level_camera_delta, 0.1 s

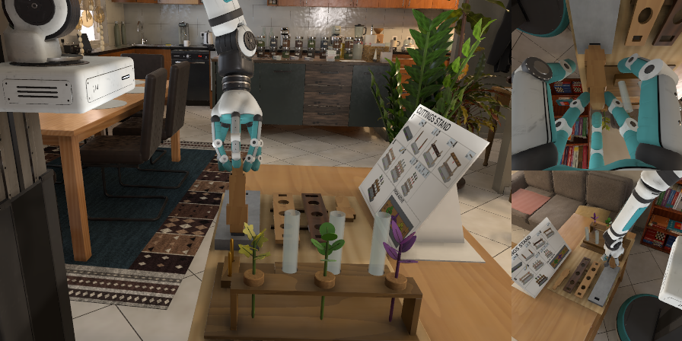R -33 277 865, 4 92 -38, 58 -33 -75, 63, tips 0 -59 146, 57 -19 147, 11 13 153, -25 35 147, -15 -7 151. Base. Camera 475, 1 32 95, 100 -2 0

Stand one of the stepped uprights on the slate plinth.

R501507500500500500485t500500500i500500500m494495496r500500501l506504497 B500500500
